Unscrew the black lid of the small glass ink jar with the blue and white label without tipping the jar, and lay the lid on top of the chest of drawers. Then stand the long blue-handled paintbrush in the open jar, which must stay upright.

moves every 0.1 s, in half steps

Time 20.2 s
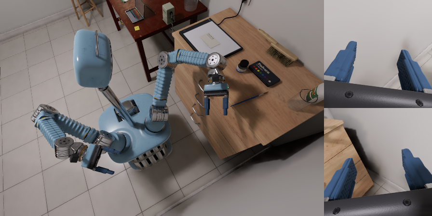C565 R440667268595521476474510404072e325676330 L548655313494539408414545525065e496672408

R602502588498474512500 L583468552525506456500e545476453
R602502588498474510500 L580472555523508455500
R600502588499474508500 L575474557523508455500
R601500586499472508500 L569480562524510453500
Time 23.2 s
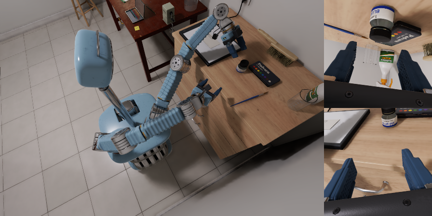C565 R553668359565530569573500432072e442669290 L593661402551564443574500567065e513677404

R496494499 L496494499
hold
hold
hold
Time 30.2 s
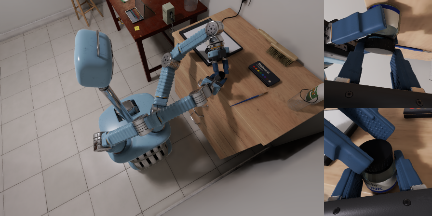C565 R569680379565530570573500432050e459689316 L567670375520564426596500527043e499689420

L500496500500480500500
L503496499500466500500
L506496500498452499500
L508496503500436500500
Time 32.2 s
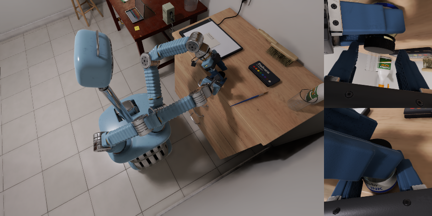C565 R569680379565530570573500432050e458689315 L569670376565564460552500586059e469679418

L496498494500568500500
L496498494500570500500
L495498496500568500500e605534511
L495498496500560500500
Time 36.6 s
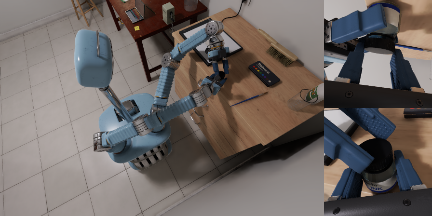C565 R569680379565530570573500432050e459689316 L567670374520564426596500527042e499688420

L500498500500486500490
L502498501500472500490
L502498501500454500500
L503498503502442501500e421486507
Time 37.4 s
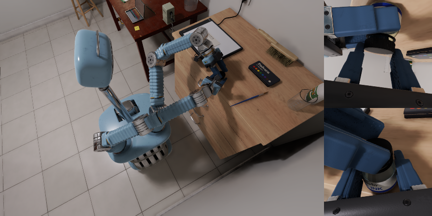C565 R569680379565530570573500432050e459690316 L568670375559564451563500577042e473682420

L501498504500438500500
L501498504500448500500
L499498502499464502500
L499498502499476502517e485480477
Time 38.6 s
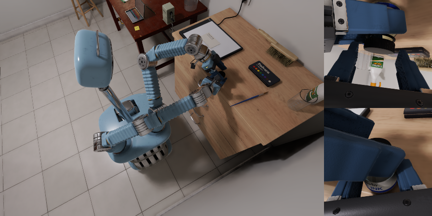C565 R569680379565530570573500432050e459689316 L569670376569564467542500591059e465676415

L495498496500566500500
L496498494500568500500
L496498494500568500500
L495498496500568500500
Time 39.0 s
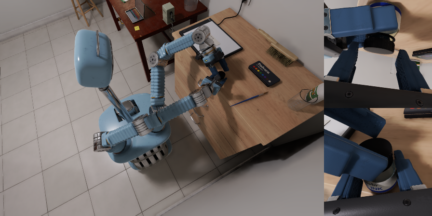C565 R569680379565530570573500432050e459689316 L568669375548564440578501563059e481685422

L495498496500560500500
L495496496500552500500
L495496496500536500500
L496498499500524500460
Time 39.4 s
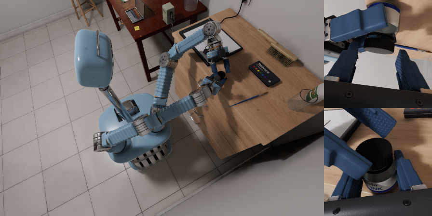C565 R569680379565530570573500432050e459689316 L567669375524564427595501532059e496688421

L498498499500512500460
L498498499502504501460
L498496499502500501460
L500496500500496500490
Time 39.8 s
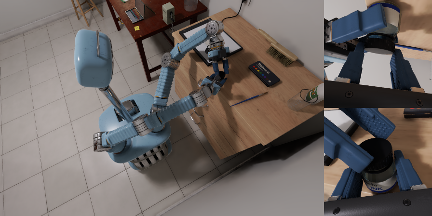C565 R569680379565529570573501432050e459689316 L567670374520564426596501527042e498688420

L500496500500486500490e489504507
L500496500501472498490
L502496501500454500500
L503496503500440500500
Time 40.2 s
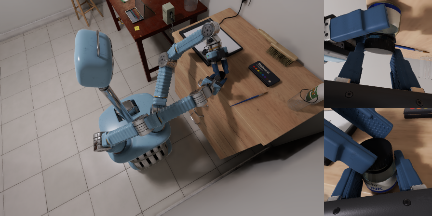C565 R569680379565529570573500432050e459689316 L568670375532564430591500542042e492688422

L503496503500434500500
L503496503502432501500
L502496505500432500500
L502496505500432500500
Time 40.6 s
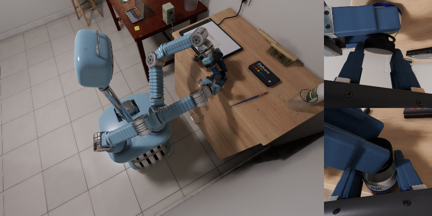C565 R569680379565529570573500432050e459689316 L568669375560564451563500578042e473681419

L501496504500440500500e433454456
L501496503502448501500
L501496503500464500500
L499496502500476500517
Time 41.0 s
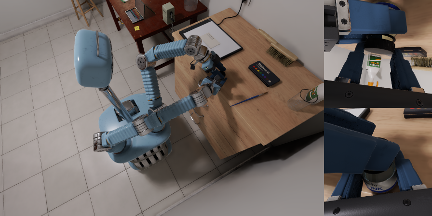C565 R569680379565529570573501432050e459689316 L569669376572564474535500594042e461673411

hold
hold
hold
L498498499
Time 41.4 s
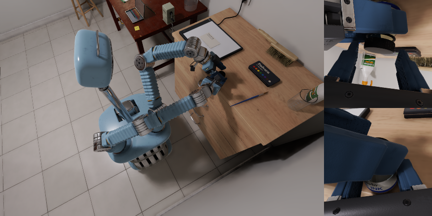C565 R569680379565530570573500432050e459689316 L569669376574564479528500596059e460672409

hold
hold
L498496499500512500500
L497496497500526500500
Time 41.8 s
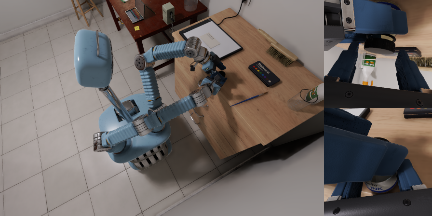C565 R569680379565529570573500432050e459689316 L569669376573564477530500595059e460672410

L497496497500546500500
L496498494500560500500
L497498497500566500500
L495498496500568500500
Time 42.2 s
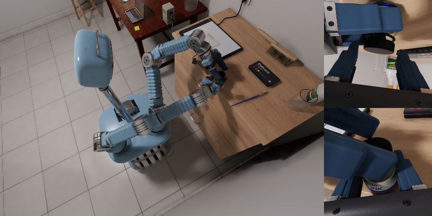C565 R569680379565530570573500432050e459689316 L568669375561564453561500579059e472681419

L495498496500568500500
L493498495500568500500e604534513
L496496494500560500500
L495496496500552500500
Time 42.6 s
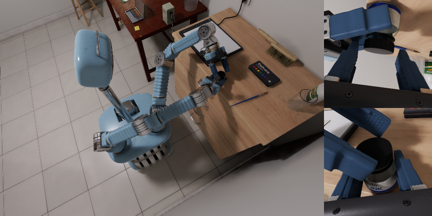C565 R569680379565530570573500432050e459689316 L568669375535564431589500545059e490687422

L495496496500536500500
L496498499500524500460
L498498499500512500460
L498498499502504501460
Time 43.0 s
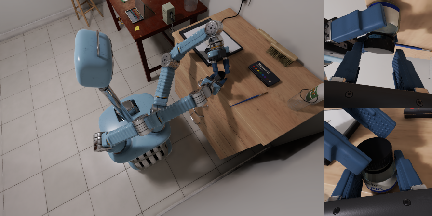C565 R569680379565530570573500432050e459689316 L567669375521564426596500528049e498688420

L498498499502500501460
L500498500500496500490
L500498500500486500490
L502498501500472500490
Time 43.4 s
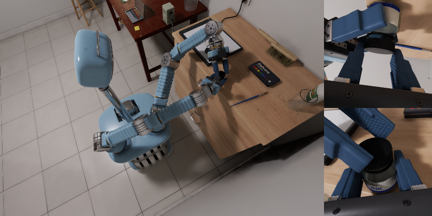C565 R569680379565530570573500432050e459689316 L567669375523564426596500530042e497688420

L502498501502454501500
L504496501500442500500
L503496503500434500500
L503496503499432502500
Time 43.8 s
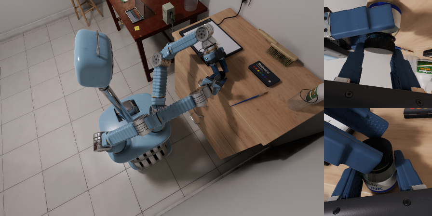C565 R569680379565530570573500432050e459690316 L568669375547564439579500561042e482685421

L503496503499432502500e412462474
L503496503499432502500
L501498504500438500500
L501498503500450500500
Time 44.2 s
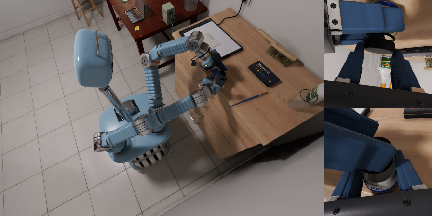C565 R569680379565530570573500432050e459689316 L569669376568564465545500589042e465676415

L499498502500464500500
L499496502499476502500
L499494502500488500500
L498488499
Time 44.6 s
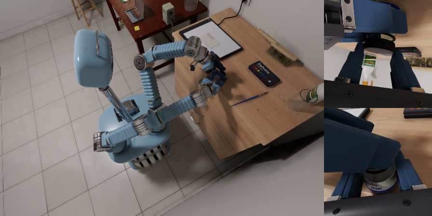C565 R569680379565529570573500432050e459689316 L569669376573564478528501596042e459671409

L498484499
L498482499500500500500
L498486499
hold
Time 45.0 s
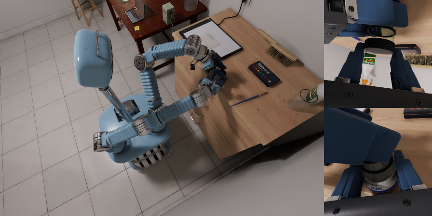C565 R569680379565529570573500432050e459689316 L569667376574564479527501596042e460670408

hold
hold
R496500501499500502522
L498496499
hold
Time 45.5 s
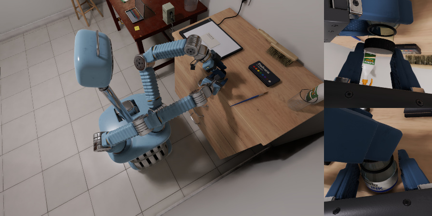C565 R569680379565530570573501432068e459689316 L569667376574564479527501596042e460670408

hold
R495496496 L498494499
R489494490
R479490477 L498490499
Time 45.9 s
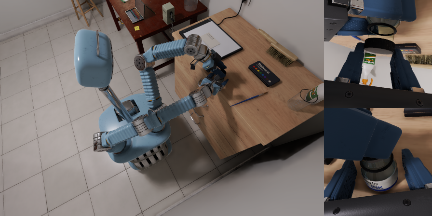C565 R569680379565530570573501432072e458688314 L569666376574564479528501596042e460670408

R466488464 L498490499
R454484451500502500500e455438413 L501488498500498500500
R441480436498506499500 L502490494500494500500
R430472423498512499500 L509492488500486500500
